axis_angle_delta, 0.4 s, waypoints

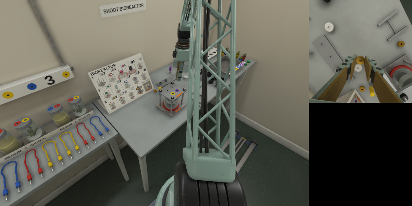R 610 -609 120, 1 -2 -100, -77 64 -2, 27. Base. Camera 41 155 738, 54 -48 -69, -67 -74 0

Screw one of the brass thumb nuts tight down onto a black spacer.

position: -2.6 6.3 5.8; rotation: 0.02 0.04 1.00 32.7; gripper: 2.3
